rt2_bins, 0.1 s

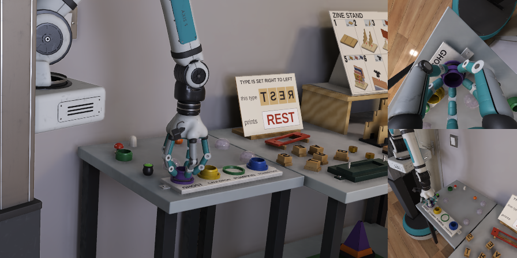R 412 -147 892, 0 0 -100, 50 87 0, 42, tips 0 -28 146, 29 -9 146, 18 25 146, -17 23 147, -26 -9 146. Base. Camera -825 -1129 1427, 76 59 -26, 63 -77 8

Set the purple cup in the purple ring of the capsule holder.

0 128 128 126 128 128 128 210 128 128 128 128 128 128 128 128 128 128 128 128 128 128 128 128 128 128
